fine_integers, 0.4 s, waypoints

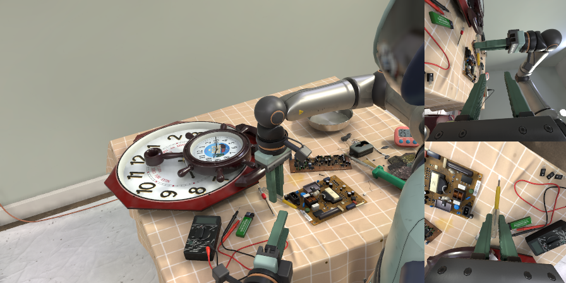R 389 -293 598, 0 0 -100, 40 92 0, 12. L 326 -157 647, 8 -100 0, 1 0 100, 36. Camera 115 408 1247, 44 -72 -53, -89 -44 -14
38918,-29324,59842,-6397,-30746,-75,1204,32573,-15675,64674,15682,707,626,3638

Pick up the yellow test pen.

41049,-22813,63468,1131,-31363,-54,0,32771,-17786,63265,15704,788,591,3638
